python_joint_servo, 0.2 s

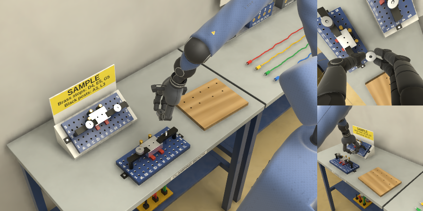R joints 137 15 -125 126 -44 7 -134, 639 50 1010, 29 15 -95, 85 -49 18, 21, tips 0 -23 176, 15 20 178, -15 20 178. Torso joints 598. Base. Camera -259 766 2155, 57 -44 -70, -61 -79 1
arm.servo_j([2.391, 0.256, -2.189, 2.202, -0.767, 0.114, -2.338])
arm.gripper.move(0.021)
arm.move_thumb(0.000, -0.023, 0.176)
arm.move_index(0.015, 0.020, 0.178)
arm.move_middle(-0.015, 0.020, 0.178)
torso.move(0.598)
base.move(0.000, 0.000, 0.000)

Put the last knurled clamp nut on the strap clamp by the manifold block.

arm.servo_j([2.383, 0.198, -2.173, 2.157, -0.777, 0.316, -2.505])
arm.gripper.move(0.006)
arm.move_thumb(0.000, -0.010, 0.171)
arm.move_index(0.015, 0.010, 0.175)
arm.move_middle(-0.015, 0.010, 0.174)
